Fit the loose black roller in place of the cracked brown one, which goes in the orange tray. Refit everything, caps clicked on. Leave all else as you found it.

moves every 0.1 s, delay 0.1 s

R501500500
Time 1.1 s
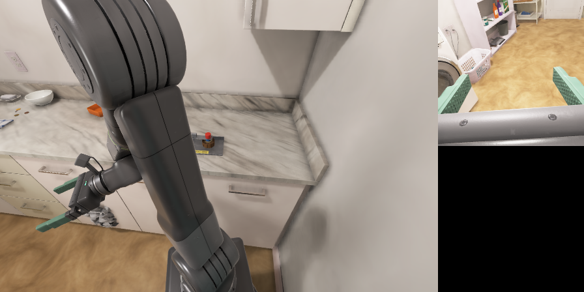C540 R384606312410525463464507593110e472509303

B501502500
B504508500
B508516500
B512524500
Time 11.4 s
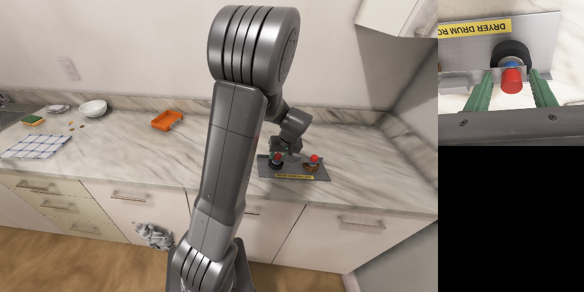C540 R558631386502595530400500507030e508513319

hold
hold
hold
R499501500503500500500
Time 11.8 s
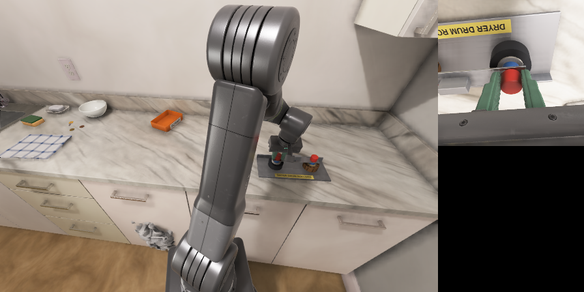C540 R558631386502596529400500507027e508513319

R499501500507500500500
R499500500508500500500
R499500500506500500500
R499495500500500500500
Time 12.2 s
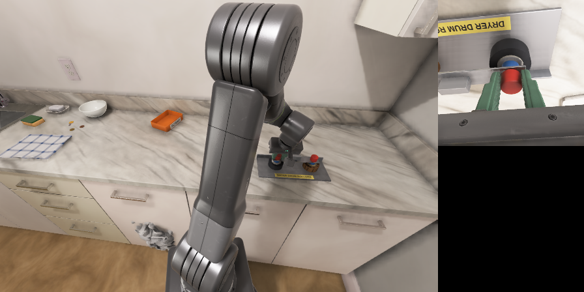C540 R558630386502592539400500507027e508512316

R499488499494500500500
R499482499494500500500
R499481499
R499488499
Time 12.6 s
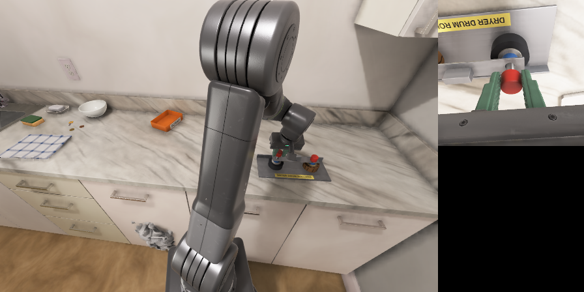C540 R558624386502594533400500507028e506511314

R499495500
hold
hold
R494495500
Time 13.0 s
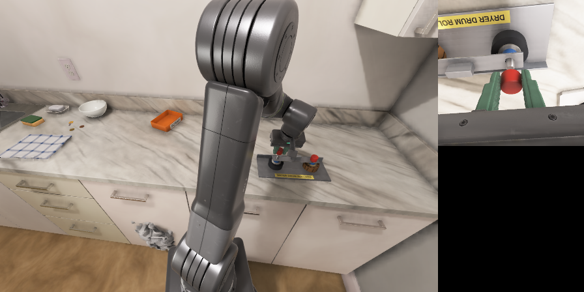C540 R558623386502594533400500507027e505511313

R486493500499500500500
R473501500
R462512501499500500500
R458520501
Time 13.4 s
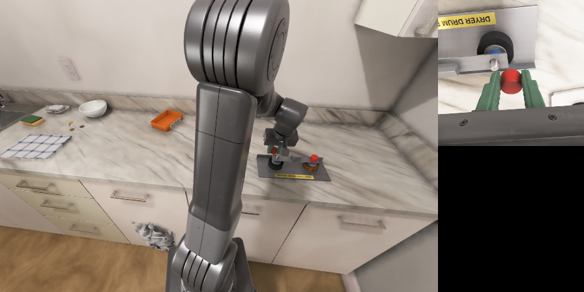C540 R545625387502595531400500507027e501510311

R458525501499500500500
R460530501
R464532501499500500500
R474531500
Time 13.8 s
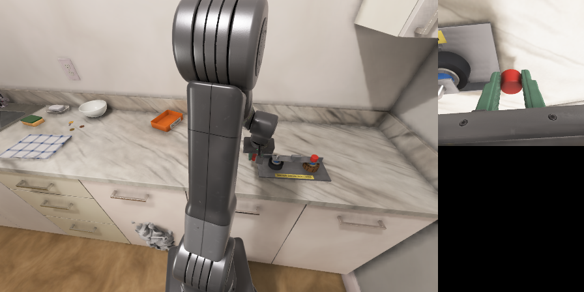C540 R530637387503595530400501507027e497511317

R484528500
R492520499
R497511499500500500517
R500504499
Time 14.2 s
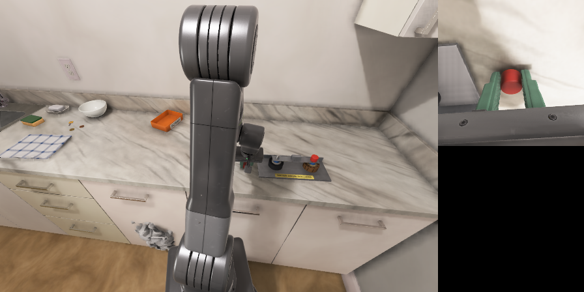C540 R526646387503595530400501507027e498513324

hold
hold
hold
hold
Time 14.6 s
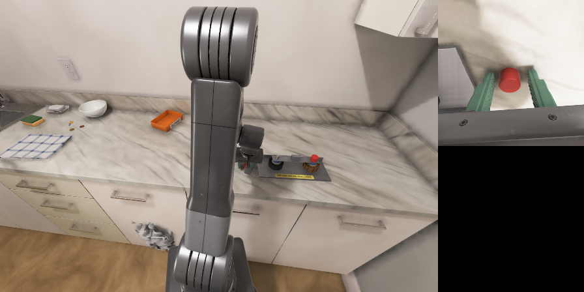C540 R526646387503595530400501507044e498514325

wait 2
R499490499
R500479499
R506469499
R514464498500500500504
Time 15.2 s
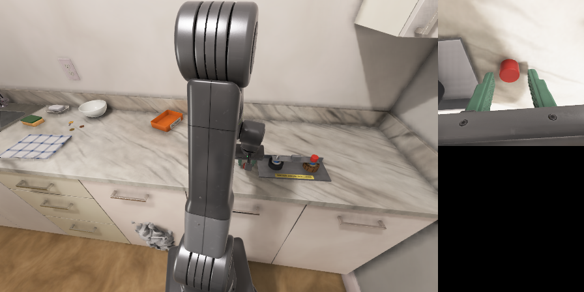C540 R527638387503595530400501507044e497511318

R525464498
R534467498
R541473498
R545478497
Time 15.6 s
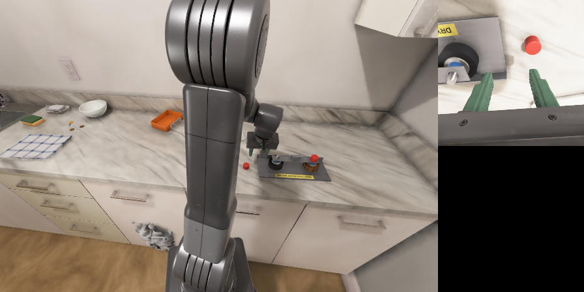C540 R541624386502595530400500507048e499509310

R547483497
R548486496499500500500
R549490497
R550492497
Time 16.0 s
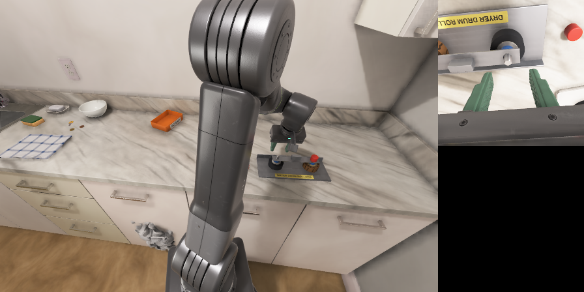C540 R563618385502596529400500507048e506511313

R550495497
R549498496
R548502496
R546506497
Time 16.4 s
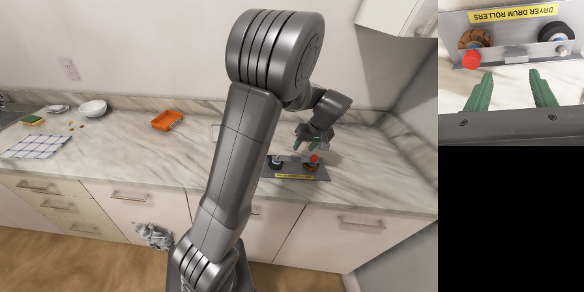C540 R585617384502596529400500507048e518515319

R534511498
R519513498
R507508498
R501502499
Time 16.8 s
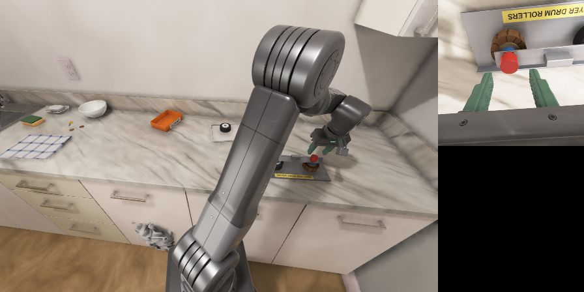C540 R595622383502596529400500507048e526519322

R499500500
hold
R499501500
R499510499
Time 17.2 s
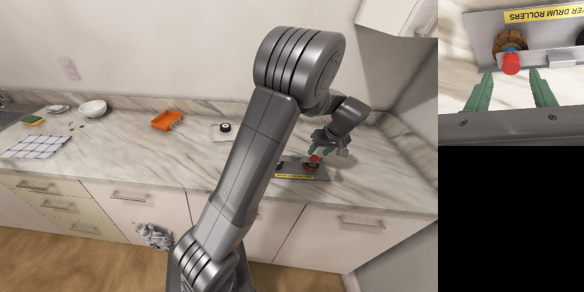C540 R595622383502596529400500507048e526519323

R499520499
R499522500
R498517500
R498508499
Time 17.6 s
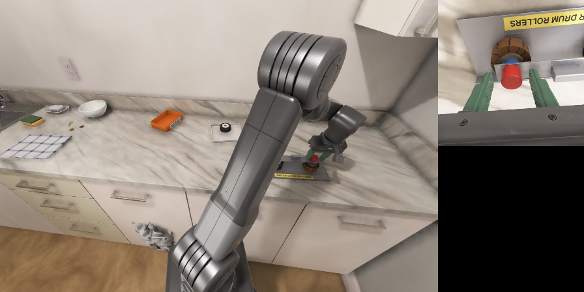C540 R595631384502596529400500507048e529522325

R499501499
R499501499500500500460
R499501499500500500460
R499501499500500500460
hold
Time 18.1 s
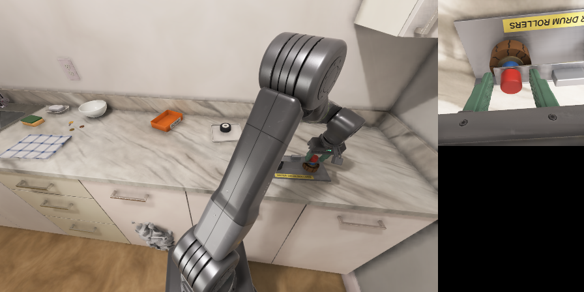C540 R595631383502596529400500507038e529522326

R499501500500500500462
R499501500
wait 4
R499501500504500500500
R499501500507500499500
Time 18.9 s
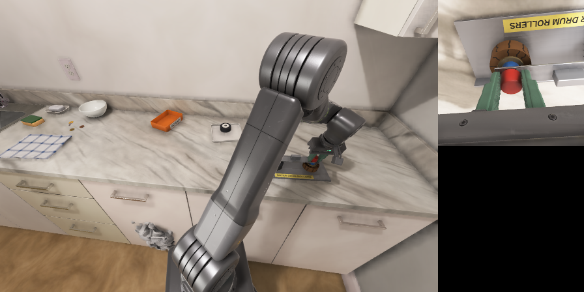C540 R595631383502595530400500507027e529522325

R499500500509500499500
R499501500507501500500
R499495500499501500500
R499489500493500500500
